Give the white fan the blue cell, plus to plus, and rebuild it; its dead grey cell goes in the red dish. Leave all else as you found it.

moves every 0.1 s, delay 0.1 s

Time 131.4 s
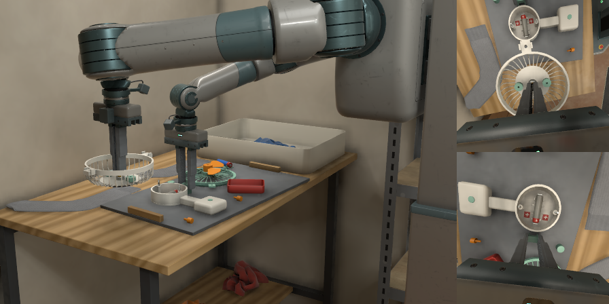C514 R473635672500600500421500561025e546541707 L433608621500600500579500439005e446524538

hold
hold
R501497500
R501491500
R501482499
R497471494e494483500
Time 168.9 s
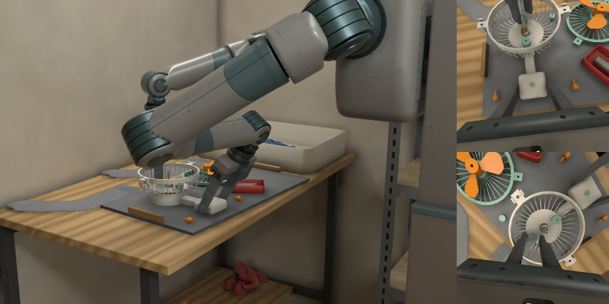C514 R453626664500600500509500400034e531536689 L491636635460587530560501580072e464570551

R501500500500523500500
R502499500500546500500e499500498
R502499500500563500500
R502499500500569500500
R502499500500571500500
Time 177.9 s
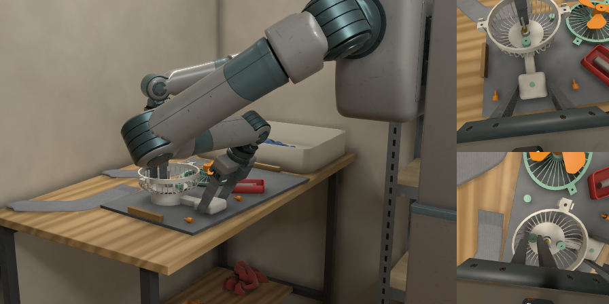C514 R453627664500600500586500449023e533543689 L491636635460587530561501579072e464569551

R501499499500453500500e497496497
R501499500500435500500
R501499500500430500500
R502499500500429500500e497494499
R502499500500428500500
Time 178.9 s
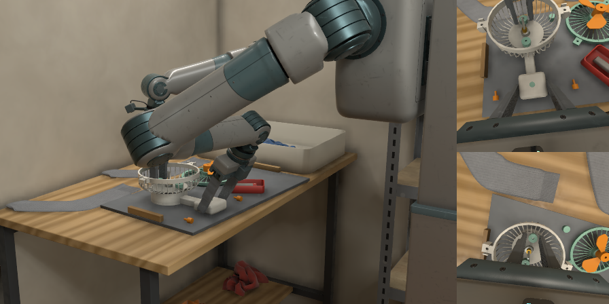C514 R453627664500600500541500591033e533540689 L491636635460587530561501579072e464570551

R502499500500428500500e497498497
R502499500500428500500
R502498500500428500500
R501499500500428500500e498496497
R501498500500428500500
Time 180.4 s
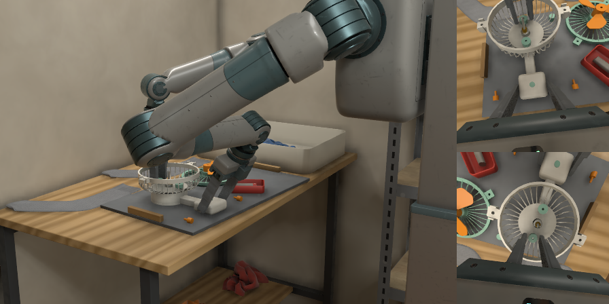C514 R453627664500600500463500407033e531536689 L491636635460587530561501580072e464569551

R501499500500472500481
R501499500500508500500e499500497
R501499500500539500500
R501499500500560501500
R501499500500569501500e500503499
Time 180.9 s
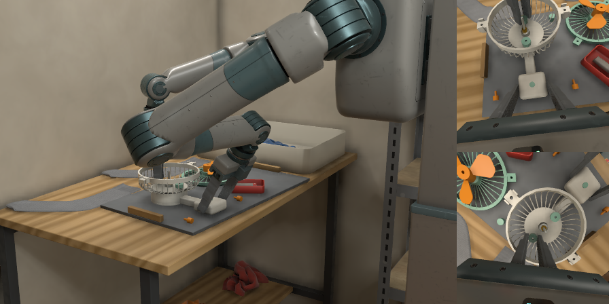C514 R453627664500600500490500401023e531536689 L491636635460587530561501580072e464569551

R501499500500571500500
R501499500500572500500
R501499500500572500500e499502497
R502499500500572500500
R502499500500572500500
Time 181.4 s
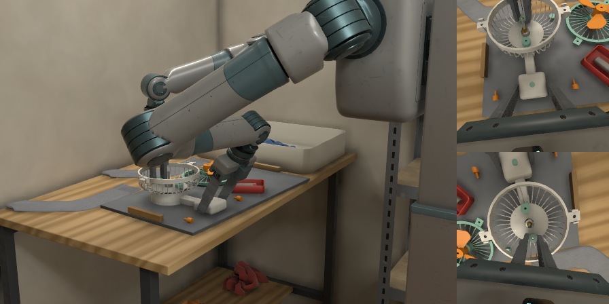C514 R453627664500600500409500458023e532537689 L491636635460587530561501580072e464569551

R502499500500572500500e498502497
R502499500500572500500
R502499500500572500500
R502499500500572500500
R501499500500572500500e499505496
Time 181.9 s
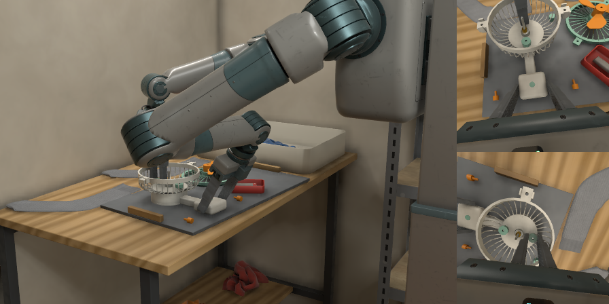C514 R453627664500600500419500558023e532537689 L491636635460587530561501579072e464569551

R501499500500572500500
R501499500500572500500
R501499500500572500500e499504496
R501499500500572500500
R502499500500572500500
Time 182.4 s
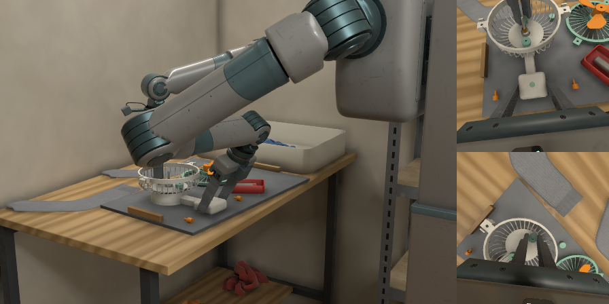C514 R453627664500600500511500599023e532539689 L491636635460587530561501579072e464569551

R502499500500572500500e499505497
R502499500500572500500
R501499499500572500500
R501499499500572500500e499506495
R501499499500572500500
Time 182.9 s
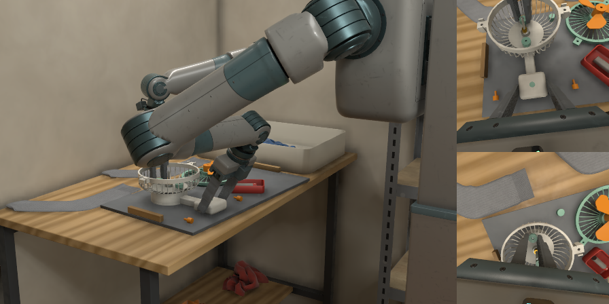C514 R453627664500600500592500539023e533541689 L491636635460587530561501579072e464570551

R501499499500572500500e500504496
R502499500500557500500
R502499500500534500500
hold
hold
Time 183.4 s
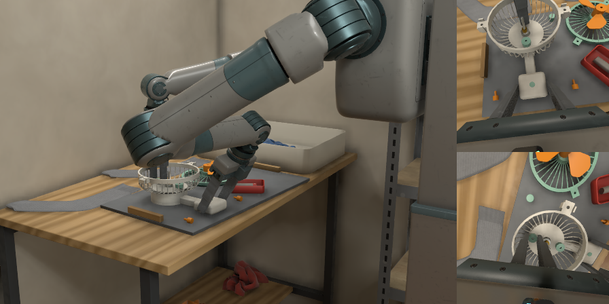C514 R453627664500600500587500451023e533543689 L491636635460587530561501580072e464570551

hold
hold
R501499499500477500511
R501499499500453500500
R501499500500435500500e498495498
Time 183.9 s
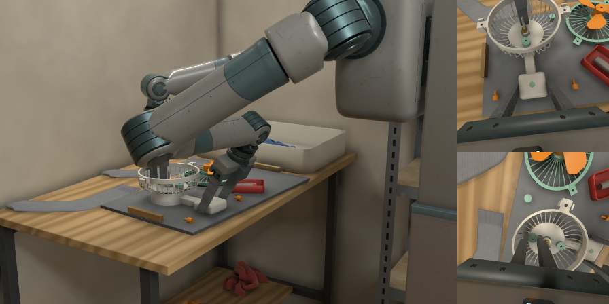C514 R453627664500600500589500454034e533543689 L491636635460587530561501580072e464570551

R501499500500430500500
R501499500500429500500
R502499499499428500500e497496498
R501499500500428500500
R501498501500428500500
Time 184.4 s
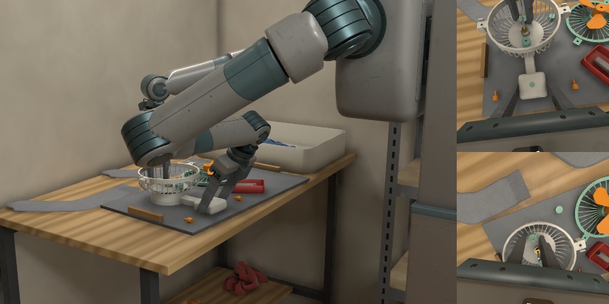C514 R453627664500600500581500559034e532540689 L491636635460587530561501580072e464569551

R502499500500428500500e496496497
R501498500500428500500
R501499500500428500500
R502499499500428500500
R502499500500428500500e498497498
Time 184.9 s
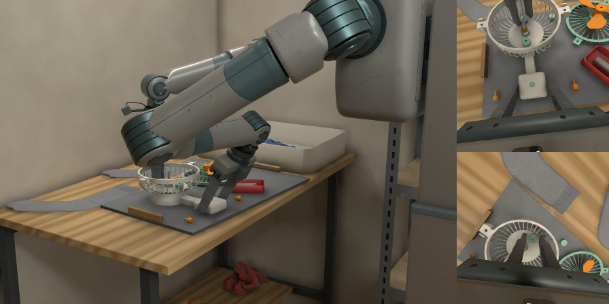C514 R453627664500600500499500600034e532539689 L491636635460587530561501579072e464569551

R502499500500428500500
R501498500500428500500
R501499500500428500500e497498496
R501499500500428500500
R501499500500428500500
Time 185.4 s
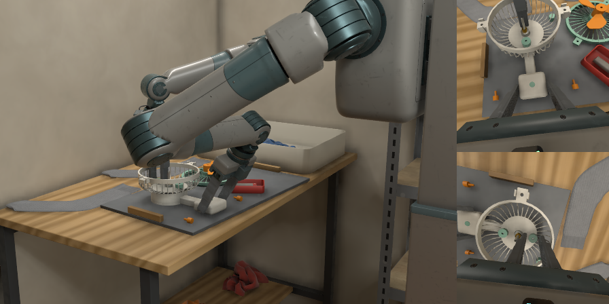C514 R453627664500600500408500538034e532537689 L491636635460587530561501580072e464569551

R501498500500428501500e497498498
R502498500500428501500
R502498500500428501500
R502499500500428500500e498499497
R501500500500430500500
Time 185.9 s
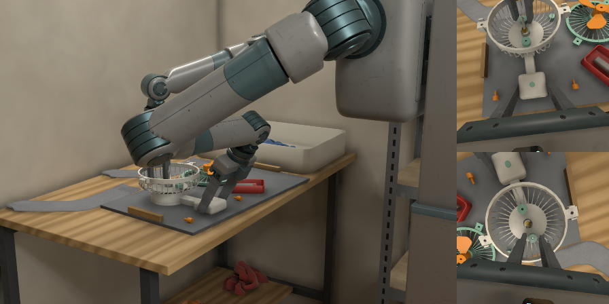C514 R453627664500600500421500438034e532536689 L491636635460587530561501580072e464569551

R501499500500449500500
R502499499500475500481
R502499500500511500500
R502499500500542500500e498501497
R502499500500561500500
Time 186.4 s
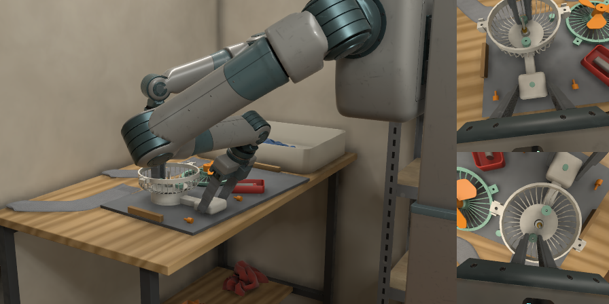C514 R453627664500600500455500411023e531536689 L491636635460587530561501580072e464569551

R501499500500569500500
R501499500500572500500e500504497
R501499500500572500500
R501499500500572500500
R501499500500572500500e499503497
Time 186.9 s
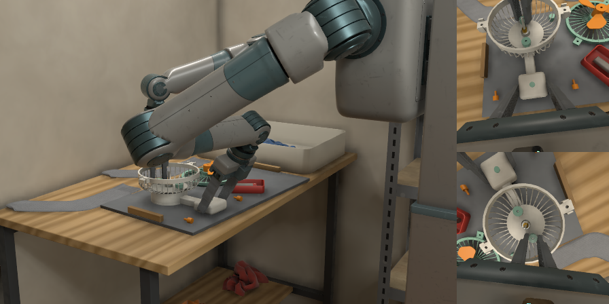C514 R453627664500600500400500491023e532537689 L491636635460587530561501580072e464569551

R501499500500573500500
R501499500500573500500
R501499500500565500500e498503496
R501499500500551500500
R501499500500537500500
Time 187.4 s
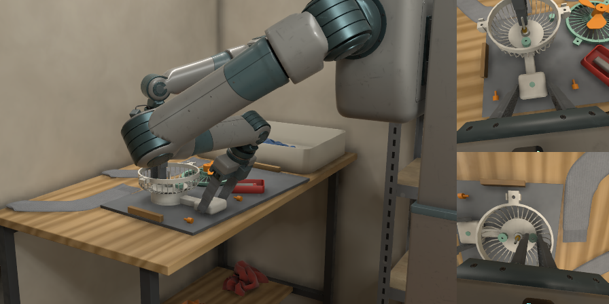C514 R453627664500600500441500580023e532538689 L491636635460587530561501580072e464569551

R501499500500529500500
R502499500500526500500
R502499500500525500500
R502499500500525500500
R501499500500525500500
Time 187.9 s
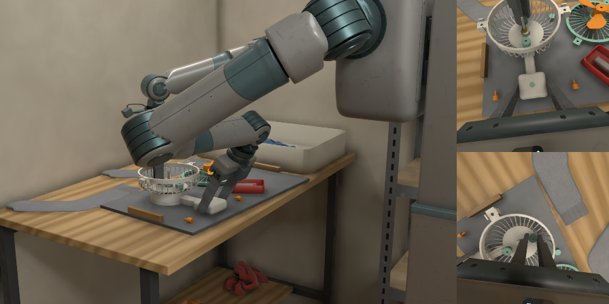C514 R453627664500600500480500598023e532539689 L491636635460587530561501580072e464569551

R501499500500525500500e499500497
R501499500500525500490
R501499500500525500500
R501499500500525500500
R501499500500522500500
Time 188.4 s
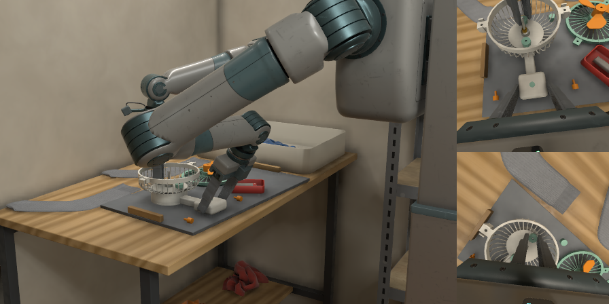C514 R453627664500600500517500599022e532539689 L491636635460587530561501580072e464569551

R502499500500517501500
R502499500500513501500
R502499500500510500500
R502499500500500500500
hold
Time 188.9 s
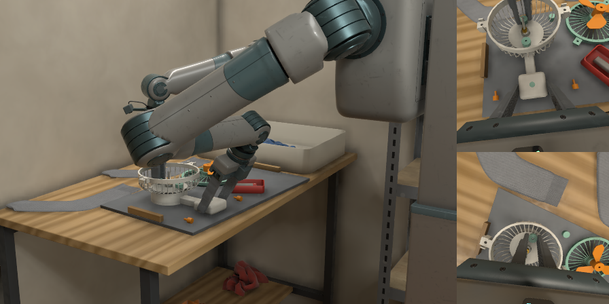C514 R453627664500600500538500593022e532540689 L491636635460587530561501579072e464569551

hold
hold
hold
R501499500500499500511
hold
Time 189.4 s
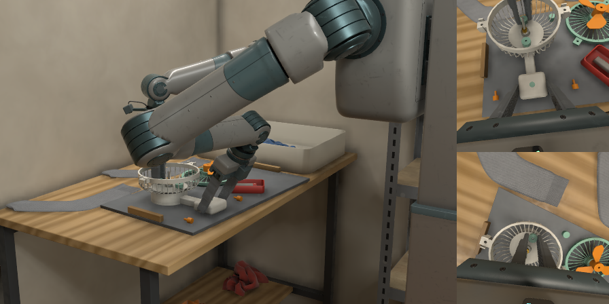C514 R453627664500600500535500594022e533540689 L491636635460587530561501579072e464569551

R502497500
R502491499500497500500
R501483500500493500500
R501479500500480500500
R502478500500466500500
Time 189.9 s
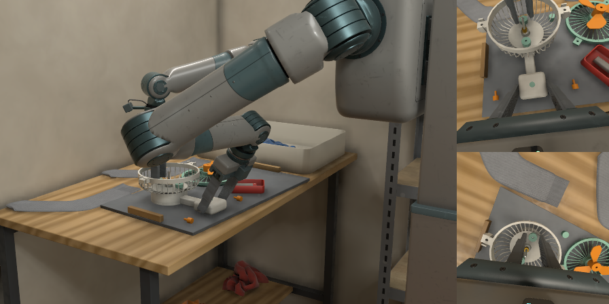C514 R453625664500600500532500595033e533539690 L491636635460587530561501579072e464569551

R503477499500450500500e500485505
R504478498500439500500e500485505
R508482495500433500500e499486505
R511488493500430500500e503490507
R515493490500429500500e503494507
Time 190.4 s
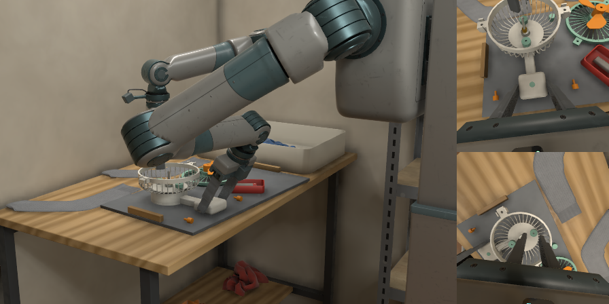C514 R454616663500600500453500588033e533531694 L491636635460587530561501579072e464569551

R516497489500428500500e503497506
R517498488500428500500e503496506
R517499488500428500500
R517499488500428500500
R518499488500428500500
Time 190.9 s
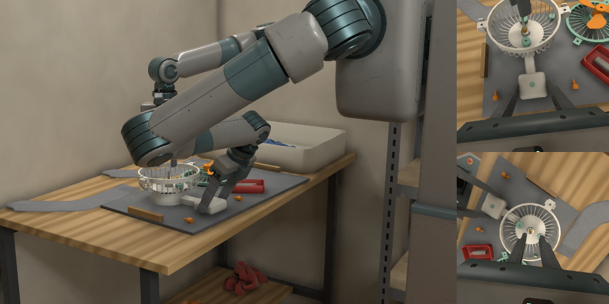C514 R461615658500600500400500502033e535530697 L491636635460587530561501579072e464570551

R518499489500428500500e503497505
R517499489500429500500e502495504
R516500489500430500500e501495503
R514501490500433500500
R510503493500441500500
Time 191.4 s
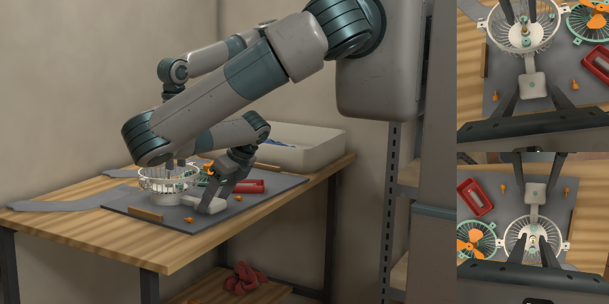C514 R467615653500600500448500414033e537528700 L491636635460587530561501579072e464570551

R507504496500451500500
R504504498500464500500
R502503499500475500500
R501502500500486500500
R501501500500493500500
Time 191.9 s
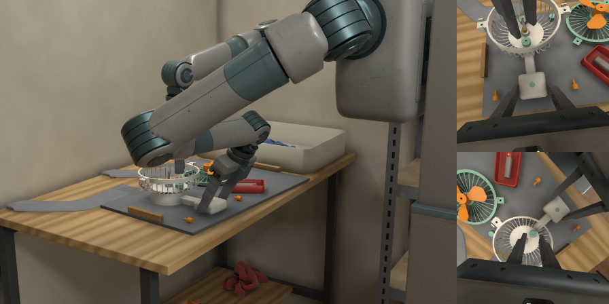C514 R469617652500600500504500400033e537528700 L491636635460587530561501580072e464570551

hold
hold
hold
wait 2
R501505499
R501511499
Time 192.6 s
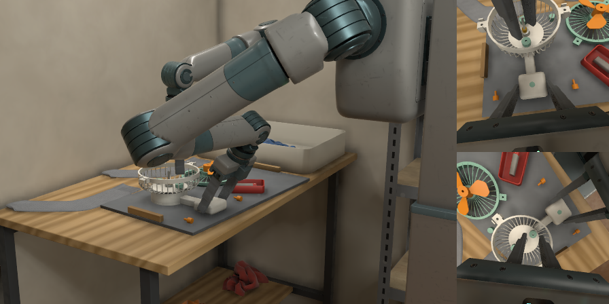C514 R469618652500600500510500401033e537529700 L491636635460587530561501580072e464570551

R500517499
R500519499e498510494
R500519499
R500515499
R501510499
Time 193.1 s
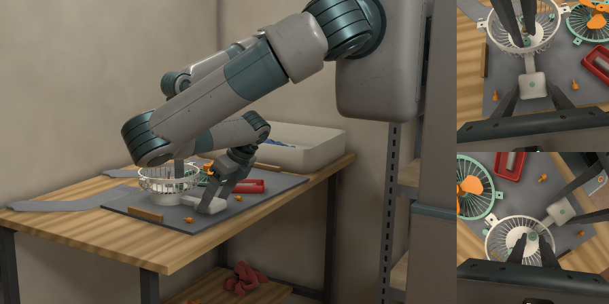C514 R469625652500600500510500401033e536532698 L491636635460587530561501580072e464570551

R501504500500504500481
R501501500500524500500
R501499500500546500500
R501499499500563501500e501507499
R501499499500570501500
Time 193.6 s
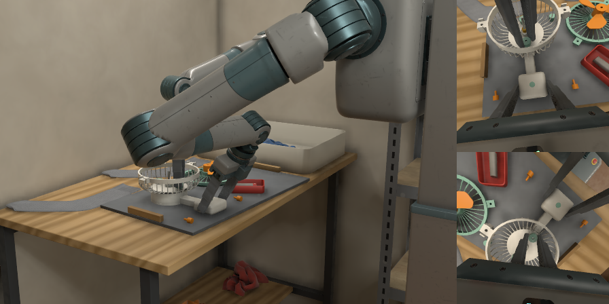C514 R469627652500600500478500402024e536535697 L491636635460587530561501580072e464570551

R501499499500572500500
R501499499499572500500e502509499
R501499499499572500500
R501499499500572500500
R501499499500572500500e501508498
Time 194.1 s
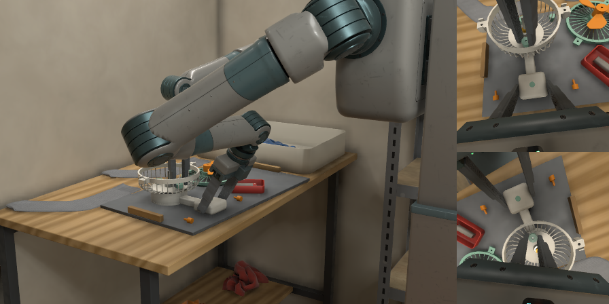C514 R469627652500600500404500470024e537538697 L491636635460587530560501580072e464569551

R501499499500572500500
R501499499499572500500
R501499499500572500500
R501499499500572501500e503510499
R501499499500572500500
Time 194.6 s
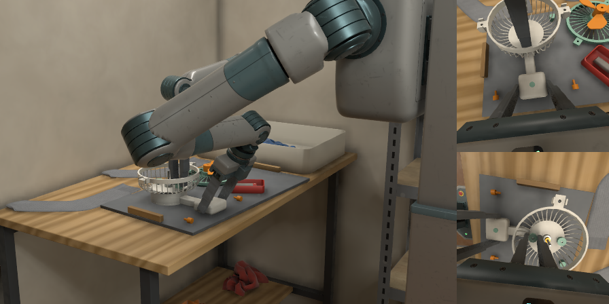C514 R469627652500600500427500569024e539542697 L491636635460587530560501580072e464570551

R501499499500572501500
R501500499500572500500
R501500500500572500500e503512497
R501500500500572500500
R501500500500572500500
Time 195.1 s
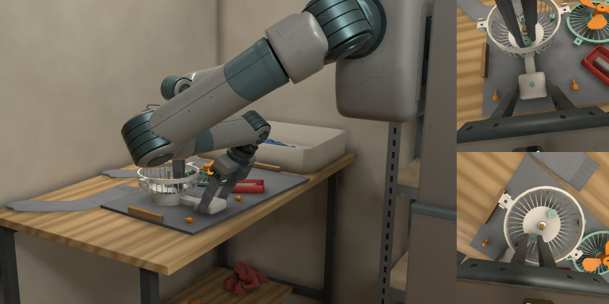C514 R469627651500600500535500594024e540547696 L491636635460587530560501580072e464570551

R501500500500572500500
R501500500500572500500e503514495
R501500500500573500500
R501500500500574500500
R501500500500575500500e504516493
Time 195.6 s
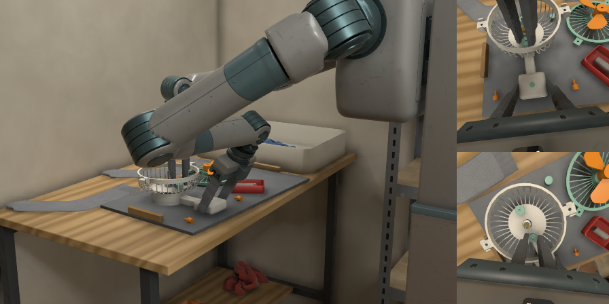C514 R469627651500600500597500525024e542552695 L491636635460587530560501580072e464570551

R501500500500572500500
R501500500500551500500
R501500500500527500500
hold
hold
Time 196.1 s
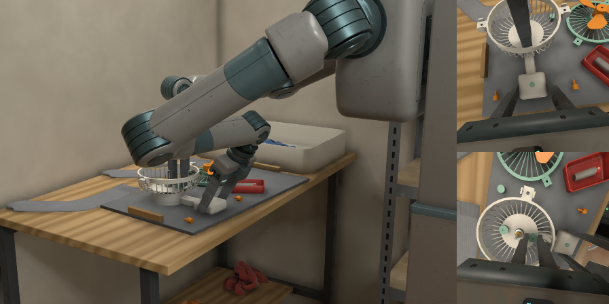C514 R469627651500600500587500451024e543558693 L491636635460587530560500580072e464569551

hold
hold
R502500500500475500510
R502500500500451500500e496487505
R502499500500432500500
R501498501500427500500
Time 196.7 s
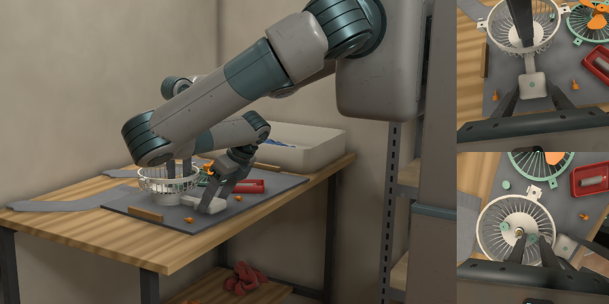C514 R469627651500600500596500471034e543557693 L491636635460587530560500580072e464569551

R501498500500426500500
R501498500500427500500e495483504
R501499500500427500500
R501498500500428500500
R501499500500428500500
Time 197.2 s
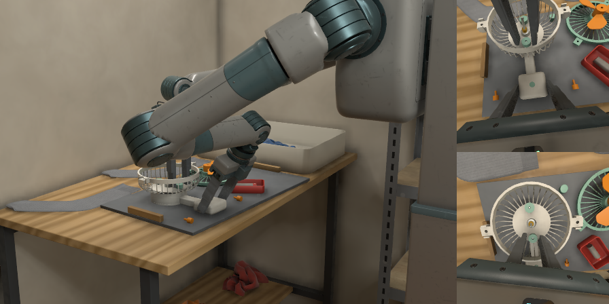C514 R469627652500600500571500570034e541550696 L491636635460587530560500580072e464570551

R501498499500428500500e495487501
R502499500500428500500
R501499500500428500500
R501499500500428500500e496488500
R501499499500428500500
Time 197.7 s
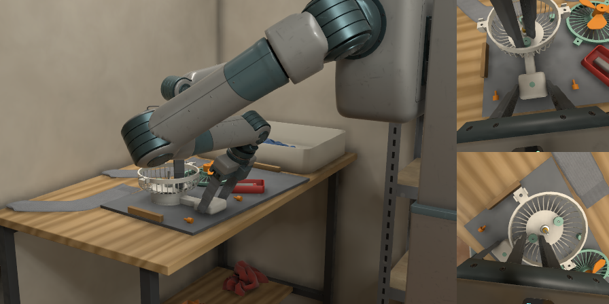C514 R469627652500600500473500596034e539544697 L491636635460587530560500580072e464570551

R501498500500428500500
R502499500500428500500
R501499500500428500500e496490499
R501498500500428501500
R501498500500428501500
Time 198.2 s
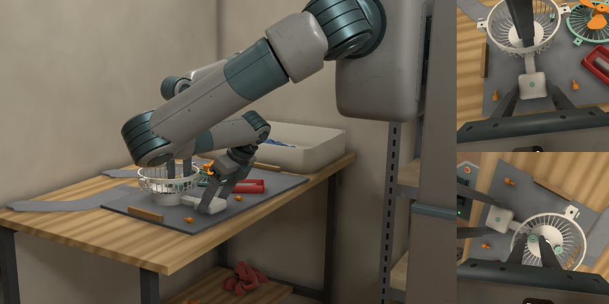C514 R469627652500600500401500513034e538539697 L491636635460587530560500580072e464569551

R502499500500428500500
R501499500500428500500e496492498
R501499500500428500500
R501498500500429500500
R502499500500429500500
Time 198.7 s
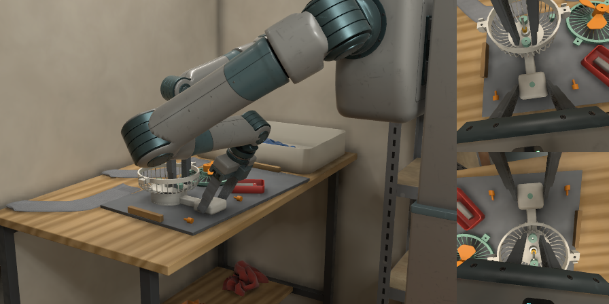C514 R469627651500600500432500427034e537536697 L491636635460587530560500580072e464570551

R501498500500432501500e498495499
R501499500500451501500
R501499500500478500480
R502499500500515500500
R502499499500544500500e500503499
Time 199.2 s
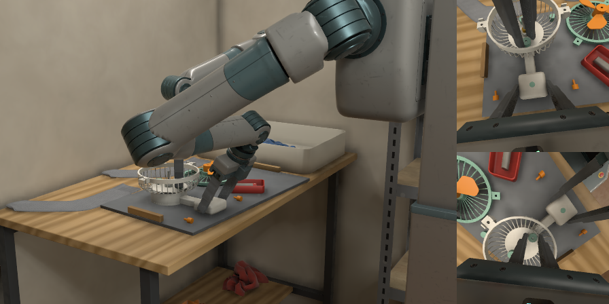C514 R469627652500600500508500400024e536534697 L491636635460587530560500580072e464569551

R502499499500562500500
R502499499499569500500
R501499499499572500500
R501499499499572500500e502509499
R501499499500572500500
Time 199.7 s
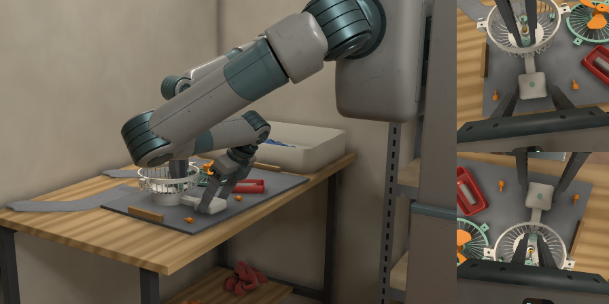C514 R469627652500600500425500434024e537537697 L491636635460587530560500580072e464570551

R501499499500572500500
R501499499500572500500e503509499
R501499499500572500500
R501499500499572500500
R501499500500572500500e502510498
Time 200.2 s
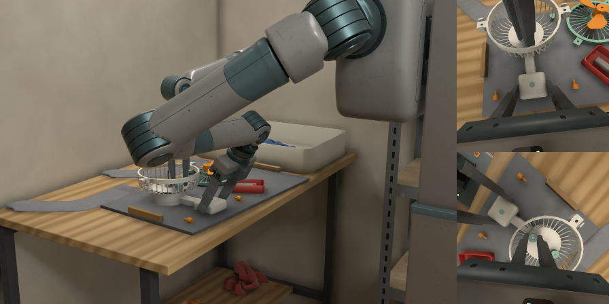C514 R469627652500600500406500533024e538541697 L491636635460587530560500580072e464570551

R501500500500572500500
R501500500500572500500
R501500500500572500500e503511498
R501500500500572501500
R501500500500572500500
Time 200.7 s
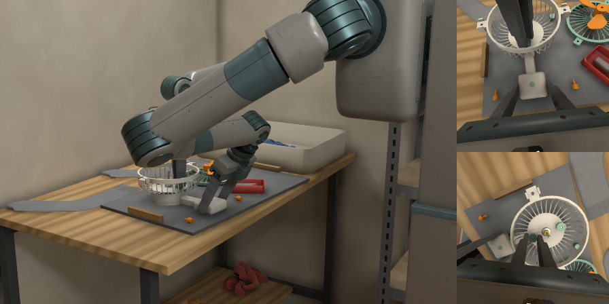C514 R469627651500600500482500598024e540545697 L491636635460587530560500580072e464570551

R501500500500572500500e504513497
R501500500500572500500
R501500500500572500500
R501500500500572500500e504514496
R501500500500573500500
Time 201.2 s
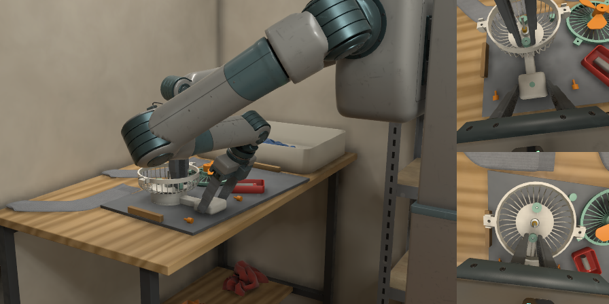C514 R469627652500600500570500571024e541550696 L491636635460587530560500580072e464570551

R501500500500574500500
R501500500500575500500e503516493
R501500500500572500500
R501500500500551500500
R501500500500528500500
